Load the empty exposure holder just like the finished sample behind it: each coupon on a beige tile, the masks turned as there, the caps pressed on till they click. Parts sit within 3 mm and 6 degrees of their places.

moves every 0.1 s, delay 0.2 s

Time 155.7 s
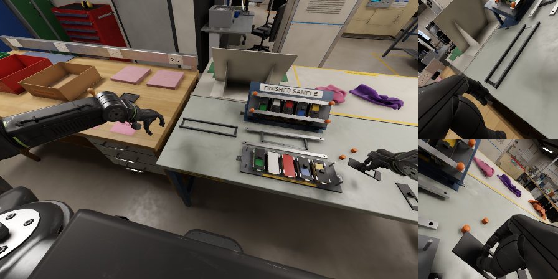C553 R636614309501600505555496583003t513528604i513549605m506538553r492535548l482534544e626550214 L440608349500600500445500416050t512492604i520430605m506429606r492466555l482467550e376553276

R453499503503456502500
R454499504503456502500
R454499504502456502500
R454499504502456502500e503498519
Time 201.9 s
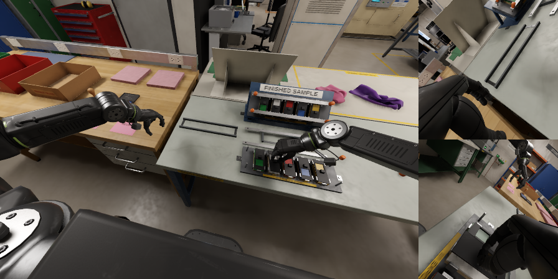C553 R563620317486599495403488522002t513530604i514551605m506537553r492534548l482534543e619552254 L440608349500600500445500416050t512492604i520430605m506429606r492466555l482467550e377553276

R501504500
R501508499
R501509499
R501506500
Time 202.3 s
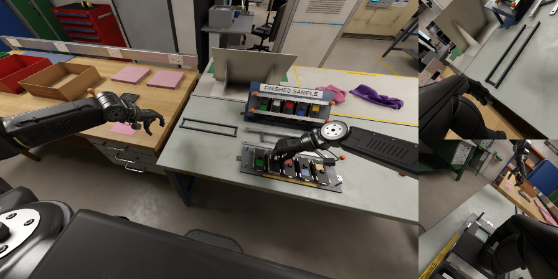C553 R563620318487599494404489527002t514530604i514551605m506538553r491535547l482535543e619553253 L440609349500600500445500416050t512492604i520430605m506429606r492466555l482467550e377553276

R501503502
R500501503501500499500
R500501501504501499500
R501502498508501498500
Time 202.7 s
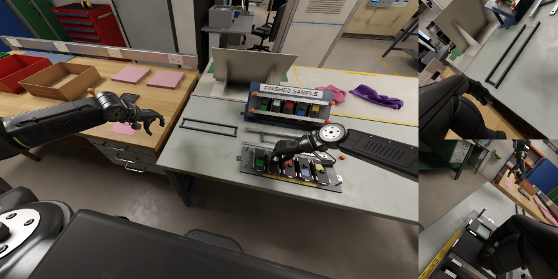C553 R564622318487599494404489527002t514530604i514551605m506538553r491535547l482535543e619554254 L440609349500600500445500416050t512492604i520430605m506429606r492466555l482467550e377553276

R503501497508501498500
R504501497505501497500
R502501497501501494500e500493501
R500502498499500491500
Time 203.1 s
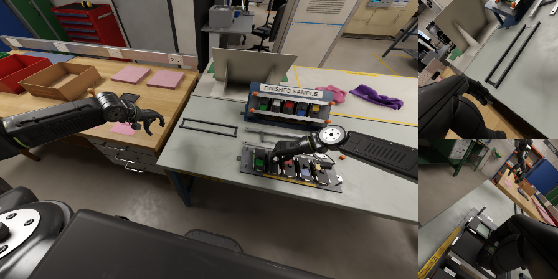C553 R564623318489599500404489527002t514530604i514551605m506538553r491535547l482535543e620554252 L440608349500600500445500416050t512492604i520430605m506429606r492466555l482467550e377553276

R498502499498500490500
R497503499498500492500
hold
R499503499499500497500
